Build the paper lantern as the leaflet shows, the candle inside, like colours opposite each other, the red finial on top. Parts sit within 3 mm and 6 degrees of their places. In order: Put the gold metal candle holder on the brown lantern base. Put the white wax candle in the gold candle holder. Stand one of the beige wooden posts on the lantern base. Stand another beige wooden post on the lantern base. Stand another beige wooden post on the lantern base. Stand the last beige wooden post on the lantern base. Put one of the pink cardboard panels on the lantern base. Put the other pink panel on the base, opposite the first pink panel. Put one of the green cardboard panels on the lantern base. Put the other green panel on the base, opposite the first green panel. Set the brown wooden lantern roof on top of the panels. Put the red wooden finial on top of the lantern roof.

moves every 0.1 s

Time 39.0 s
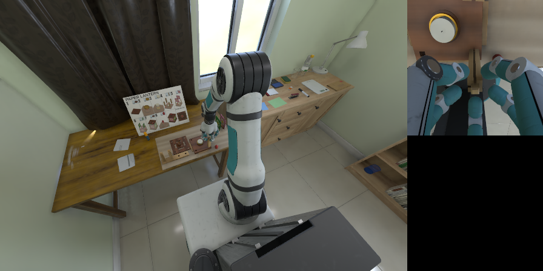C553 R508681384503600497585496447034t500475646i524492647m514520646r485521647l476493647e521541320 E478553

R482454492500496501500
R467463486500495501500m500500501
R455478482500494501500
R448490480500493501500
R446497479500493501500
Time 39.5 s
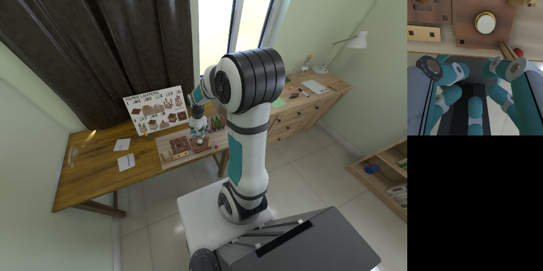C553 R488664377502600498590497456034t500475647i524492647m514520647r485521647l476493647e518535307 E478553

R446500479501494501500
R446500479501494501500
R446499478500493502500
R447503479500493502500
R448510480500493502500
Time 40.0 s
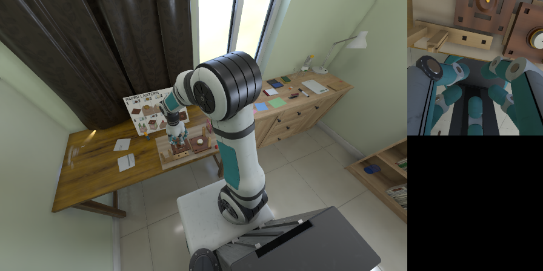C553 R459665365502600500595498468034t500475647i524492647m514520647r485521647l476493647e508537305 E478553

R457522483500494501500
R471536488500495501500
R484541494500497502500
R495537497500498502500
R501528499
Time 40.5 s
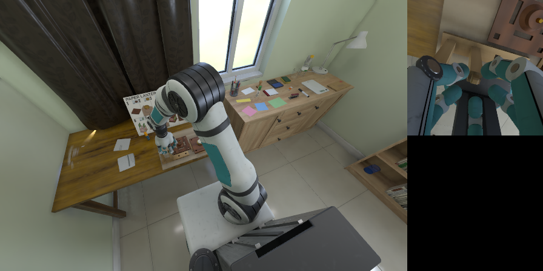C553 R444682360501600500597499476034t500475647i524492647m514520647r485521647l476493647e495545312 E478553

R502520499
R501513500
hold
hold
hold
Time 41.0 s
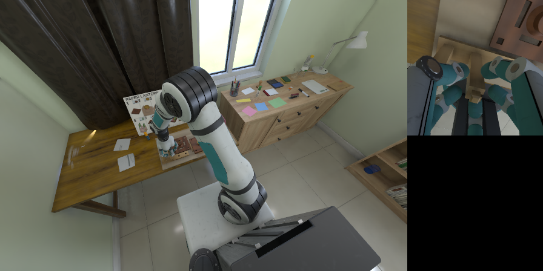C553 R444689360500600500597500476034t500475647i524492647m514520647r485521647l476493647e492548315 E478553

hold
Rt500503500i497501500m498497500r502497500l504501500
Rt500507500i493502500m496494500r504494500l507502500
Rt500510500i490503500m494491500r506492500l510503500
Rt500505500i495502500m497495500r503496500l506502500
Rt500505500i494502500m496495500r503495500l506502500
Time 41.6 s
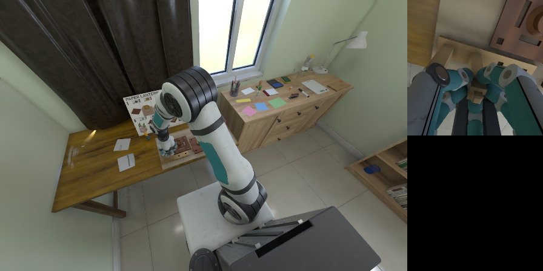C553 R444689360500600500597500476019t500483647i516495647m511514648r490515647l484495647e492548315 E478553

Rt500503498i496501498m496496497r502497498l504501498
Rt500508496i490503494m492490493r506491494l510503494
Rt500512493i485505490m488485488r510486490l516506489
R501495499t500513493i484506490m488483488r511485489l517507489
R501486499500499500500m488484488l515507490
R508478501500491500500t500512493i486505491
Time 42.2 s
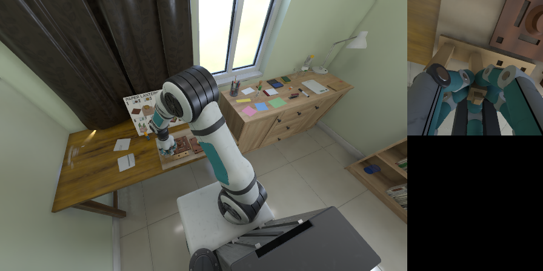C553 R444686360500600500597500476016t500485646i513495646m509513647r490513646l487494645e493547313 E478553

R519475505500477500500m489484488l513508491
R529479509501466499500
R536487511501460499500
R541493513501458499500r511486490l512509492
R543497513501458499500
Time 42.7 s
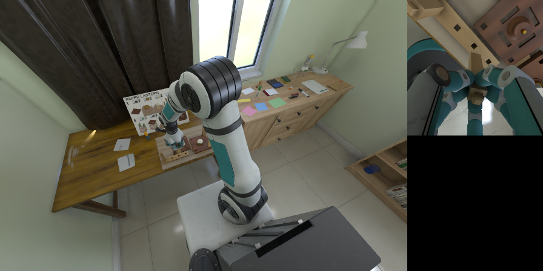C553 R457678364500600501596499529016t500485646i513495646m510513647r490513646l487494645e504540310 E478553

R542498513501459499500
R541500512501459499500
R540501512501460500500
R537504511501462500500
R531507509501467500500
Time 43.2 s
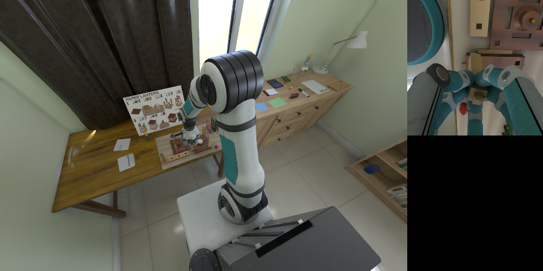C553 R481678372499600503543498590016t500485646i513495646m510513647r491513646l487495645e513538312 E478553

R519511505501479500500m488483487r512486489l511510492
R509512502501490500500
R503508500
hold
hold
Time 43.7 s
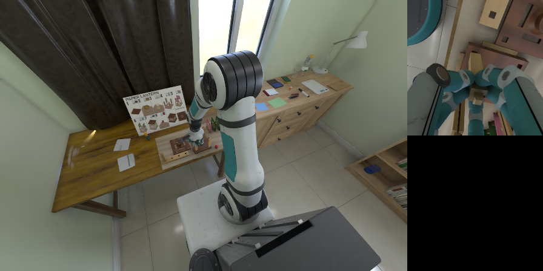C553 R486683374498600504524497597016t500485646i513495646m510513647r491514646l487496645e514540315 E478553

Ri487506491
R501499499500501500500
R500501499500505500500
R500503499500509500500
R500504500500507500500
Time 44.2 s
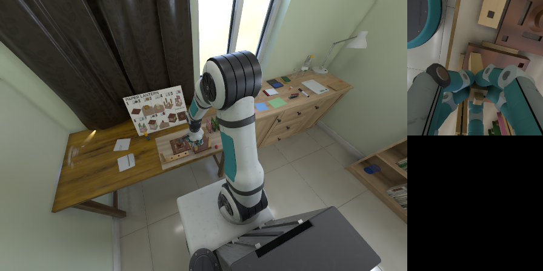C553 R485684373498600504531497595016t500485646i513495645m510513647r491514646l487496645e513540315 E478553

R501504499
R501504499
R501504499i487507492m487483487r511485489l511508493
R501504500
R501504500
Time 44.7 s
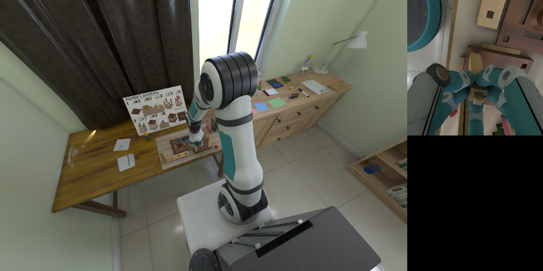C553 R485687373498600504533497594016t500485646i513496645m510513647r491514646l487496645e512541317 E478553

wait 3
Rt501508495i491505494m490487491r508489492l507506495
Rt500502499i497502499m497496498r502497498l502502499
Rt500499500i501500500m500501500r500501500l499500500
hold
Rt500499500m500500499r499500500l499500500
Rt500499500i501500500m500500499r499500500l499500500
Rt500497500i503499500m502502500r498502500l497499500
